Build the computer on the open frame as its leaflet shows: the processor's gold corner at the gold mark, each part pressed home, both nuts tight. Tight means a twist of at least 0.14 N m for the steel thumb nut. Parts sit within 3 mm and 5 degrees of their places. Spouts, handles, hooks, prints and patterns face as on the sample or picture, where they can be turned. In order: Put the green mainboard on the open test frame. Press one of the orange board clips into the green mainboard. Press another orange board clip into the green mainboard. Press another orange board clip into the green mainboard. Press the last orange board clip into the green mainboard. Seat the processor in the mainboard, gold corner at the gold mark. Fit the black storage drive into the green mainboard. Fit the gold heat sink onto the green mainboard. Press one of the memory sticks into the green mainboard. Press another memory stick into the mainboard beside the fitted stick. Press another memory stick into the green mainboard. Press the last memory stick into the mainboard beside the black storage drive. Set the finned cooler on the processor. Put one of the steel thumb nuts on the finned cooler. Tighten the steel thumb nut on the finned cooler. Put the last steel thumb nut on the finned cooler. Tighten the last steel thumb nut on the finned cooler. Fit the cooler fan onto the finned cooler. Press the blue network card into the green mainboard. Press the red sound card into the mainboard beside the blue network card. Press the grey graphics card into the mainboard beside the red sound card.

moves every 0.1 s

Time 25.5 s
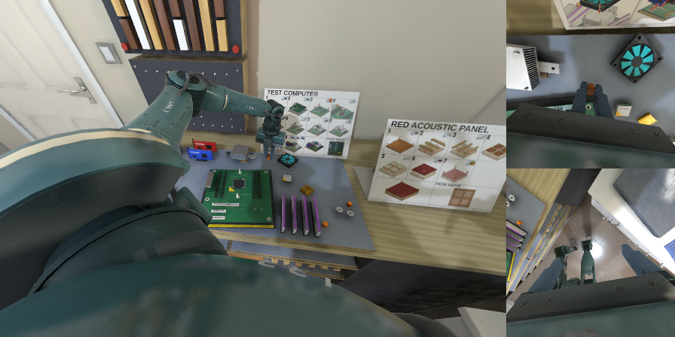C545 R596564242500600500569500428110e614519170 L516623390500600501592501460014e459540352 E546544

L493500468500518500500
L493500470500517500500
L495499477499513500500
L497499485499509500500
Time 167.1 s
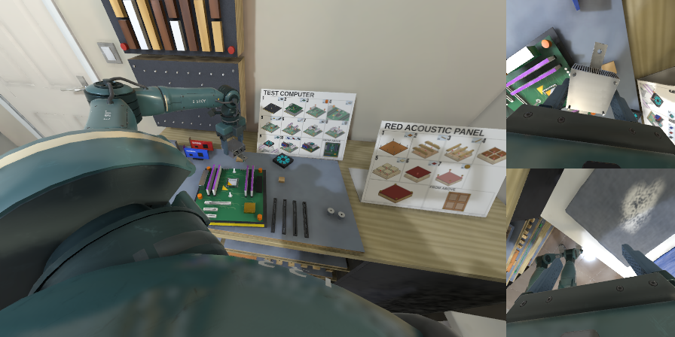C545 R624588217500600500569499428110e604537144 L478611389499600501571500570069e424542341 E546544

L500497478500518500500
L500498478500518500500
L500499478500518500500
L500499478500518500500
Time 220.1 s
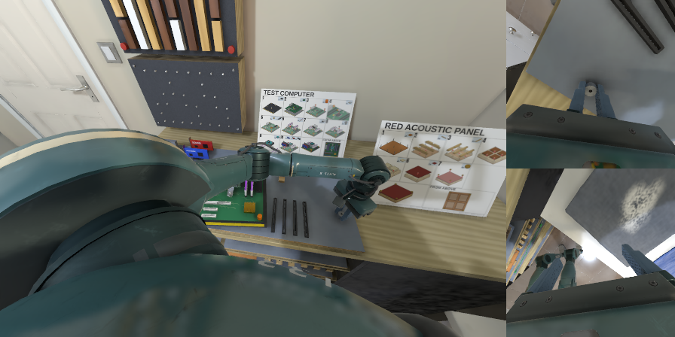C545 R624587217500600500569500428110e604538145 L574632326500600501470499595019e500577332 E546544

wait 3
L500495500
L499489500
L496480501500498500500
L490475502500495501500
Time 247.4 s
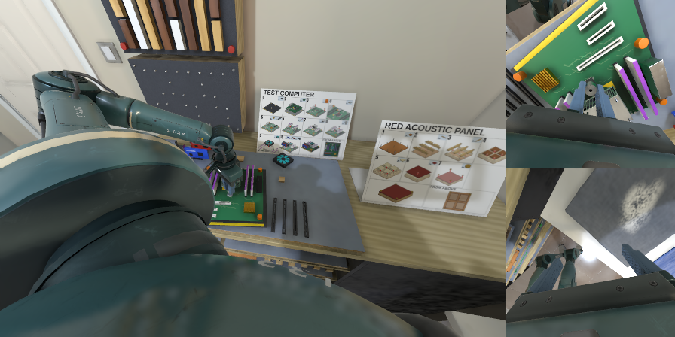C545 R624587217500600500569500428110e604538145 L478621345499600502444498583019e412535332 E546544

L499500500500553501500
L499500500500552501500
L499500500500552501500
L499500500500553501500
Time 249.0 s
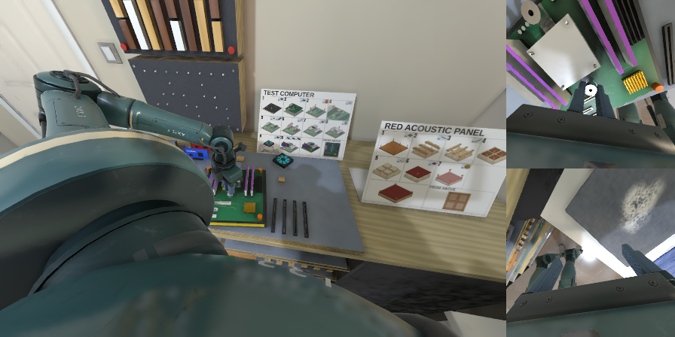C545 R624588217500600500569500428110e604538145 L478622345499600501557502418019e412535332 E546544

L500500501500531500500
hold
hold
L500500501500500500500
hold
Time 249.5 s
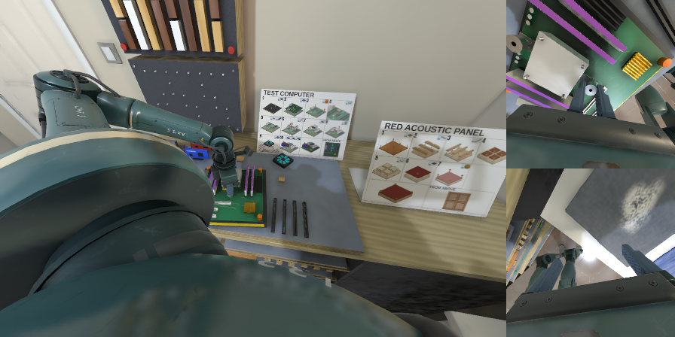C545 R624588217500600500569500428110e604538145 L478622345499600501532502405019e412535332 E546544

L500500501500500500510
L500500501500500500506
L500500500
L500500499500499500500
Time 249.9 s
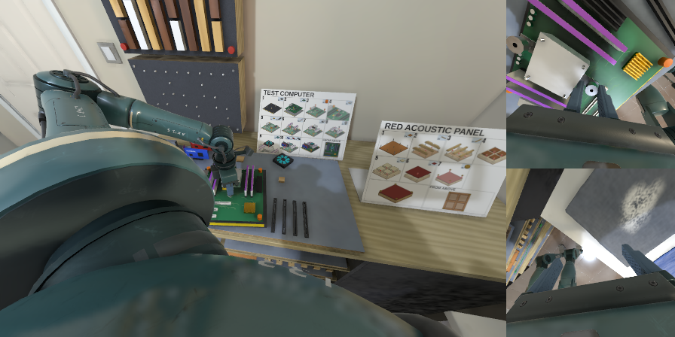C545 R624588217500600500569500428110e604538145 L478622346499600501531502405025e412535332 E546544

L500500499500495500500
L500500500500477500500
L500500500500456500500
L500500500500445500500
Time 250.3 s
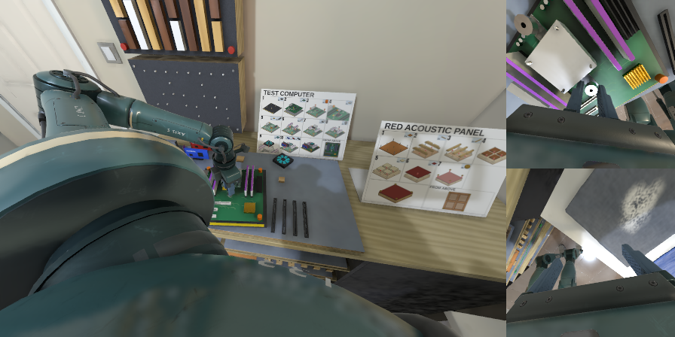C545 R624588217500600500569500428110e604538145 L478622345499600502561502421025e412535332 E546544

L500500500500444500500
L500500500500445500500
L500500500500444500500
L500500500501443500500
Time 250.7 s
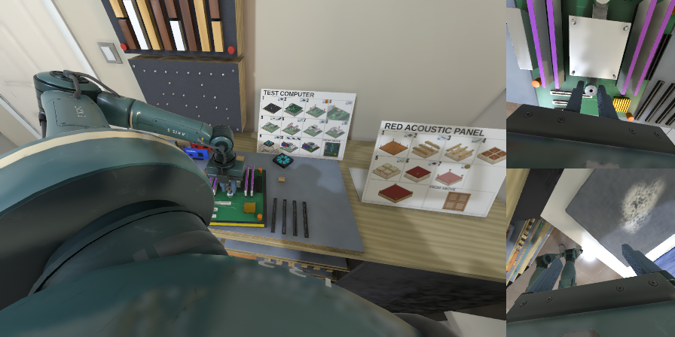C545 R624588217500600500569500428110e604538145 L478622345499600501600501493025e412535332 E546544

L500500500501444500500
L501500499500444499500
L501500500500444499500
L500500500500445500500
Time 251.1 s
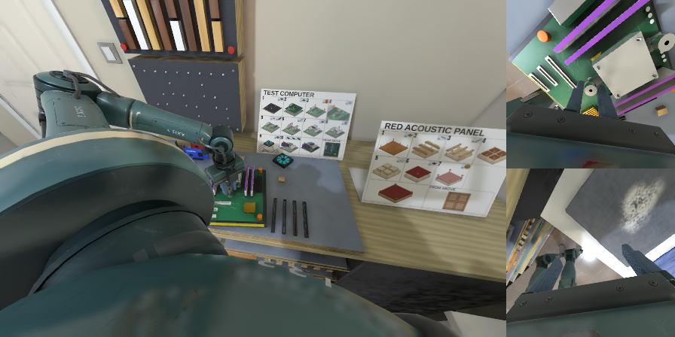C545 R624588217500600500569500428110e604538145 L478622345499600502573500569025e412535332 E546544

L500500500500444500500
L500500500500443500500
L500500500500443500500
L500500500500444500500
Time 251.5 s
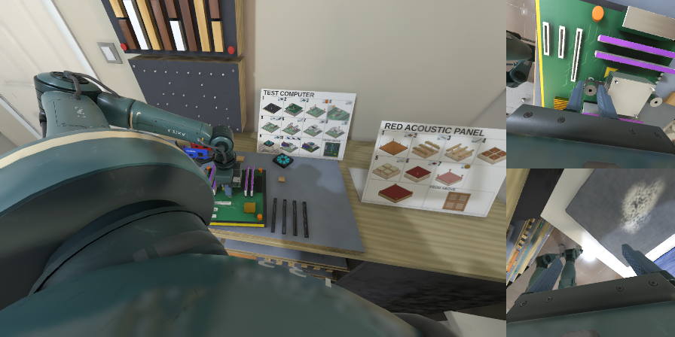C545 R624588217500600500569500428110e604538145 L478622345499600501497499600025e412535332 E546544

L500500500501444500500
L500500500501444500500
L500500500500444500500
L500500500500444500500
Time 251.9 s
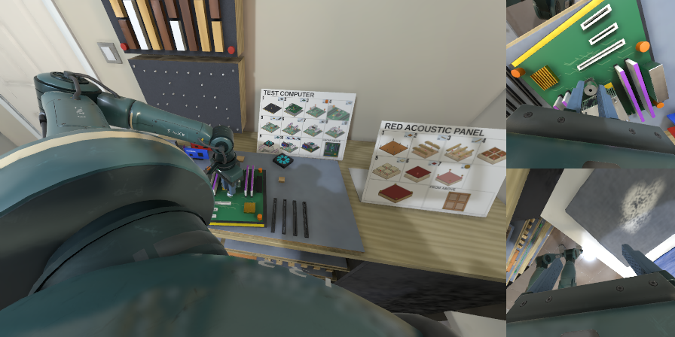C545 R624588217500600500569500428110e604538145 L478621345499600502424498565025e412535332 E546544

L500500500500443500500
L500500500500444500500
L500500500500444500500e498503499
L500500500501444500500
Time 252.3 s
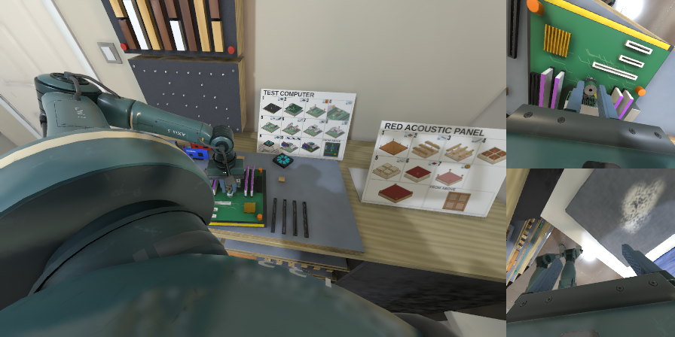C545 R624587217500600500569500428110e604538145 L478621345499600501401499486025e412536332 E546544

L500500500501444500500
L500500500500444500500
L500500500500447500500
L500500500500465500500
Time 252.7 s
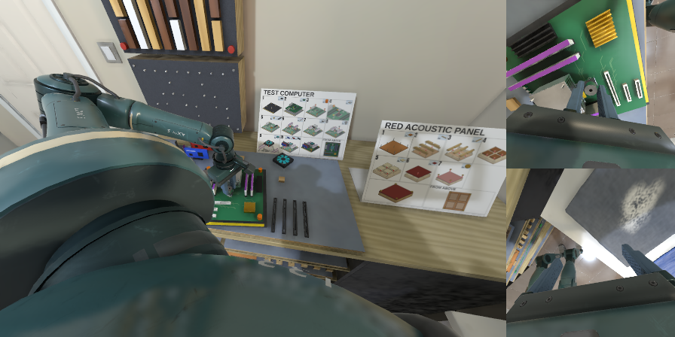C545 R624587217500600500569500428110e604538145 L478621345498600502443500418025e412536332 E546544

L500501500500483500500
hold
hold
L500500500500500500500
L500500500500500500493
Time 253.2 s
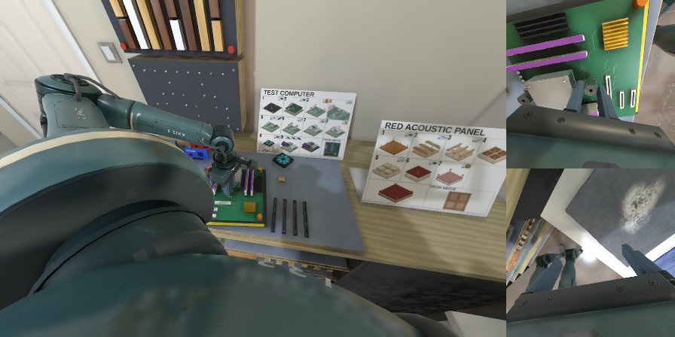C545 R624587217500600500569500428110e604538145 L478621345498600501456501410025e412536332 E546544

hold
L500500500500500500493
L500500500500500500493
hold
L500500500500500500493
L500500500500512500500
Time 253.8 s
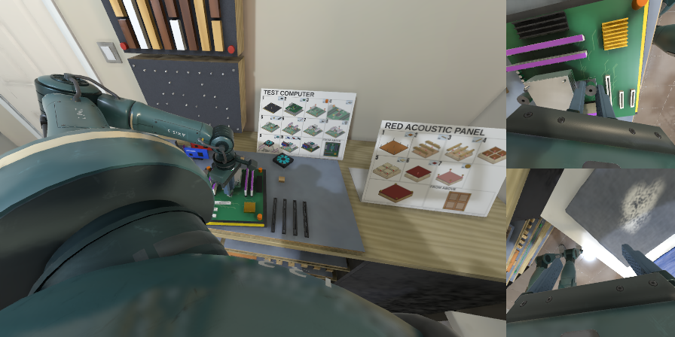C545 R624587217500600500569500428110e604538145 L478621345498600501456501410019e412536332 E546544

L500500500500534500500
L500500500500549500500
L500500500500554500500
L500500500500554500500
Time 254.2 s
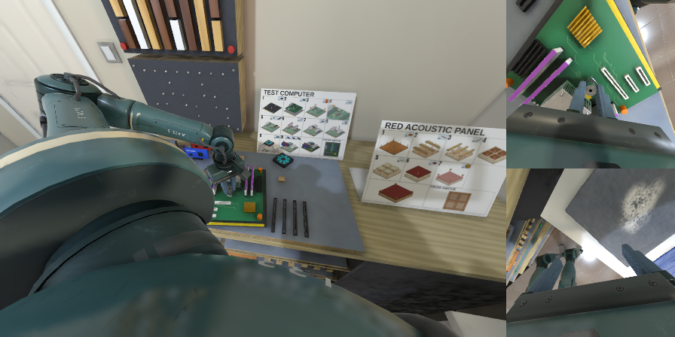C545 R624587217500600500569500428110e604538145 L478621345499600502411500454019e412536332 E546544

L500500500500554500500
L500500500500555500500
L500499500499555500500
L500499500499555500500
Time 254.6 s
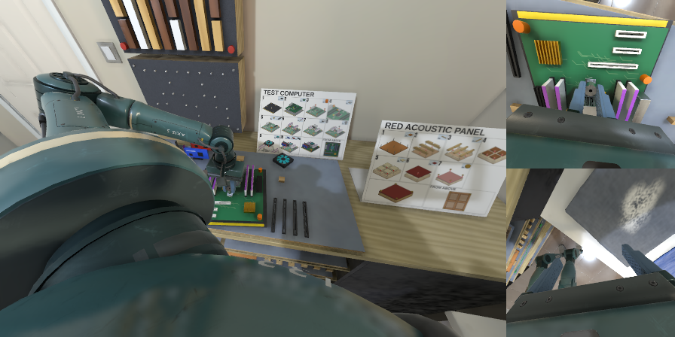C545 R624587217500600500569500428110e604538145 L478621345499600502405499533019e412535332 E546544

L500499500500555500500
L499499500500554500500
L499499500500554501500
L499499500500555501500
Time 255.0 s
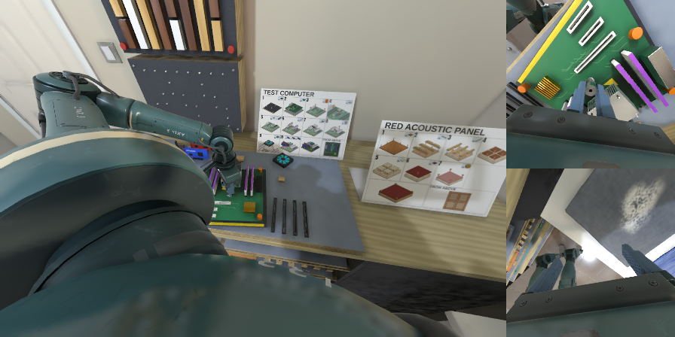C545 R624587217500600500569500428110e604538145 L478621345499600502460498591019e412535332 E546544

L499499500500554500500
L499499500500554500500
L499499500500555501500
L499499500500555501500
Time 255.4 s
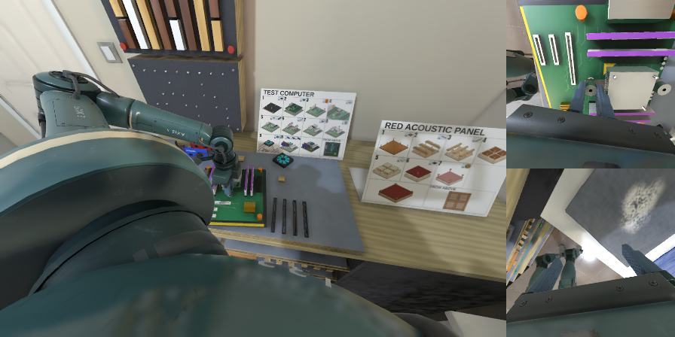C545 R624587217500600500569500428110e604538145 L478621345499600502539499592019e412535332 E546544

L499499501500555501500
L499499501500551501500
L499499501500545500500
L499499501500538500500
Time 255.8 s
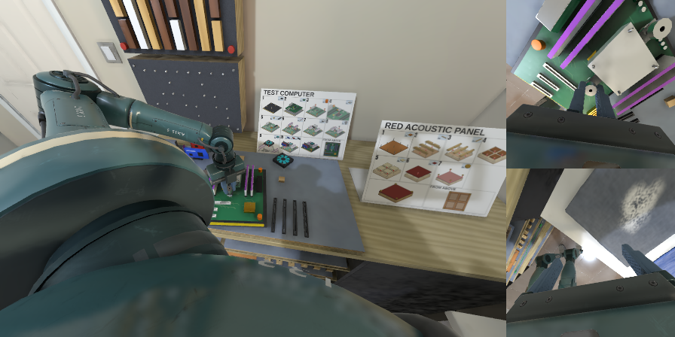C545 R624587217500600500569500428110e604538145 L478621345499600502591500541019e412535332 E546544

L499499501500531501500
L499499501500524501500
L499499501500520500500
L499499501500514500500
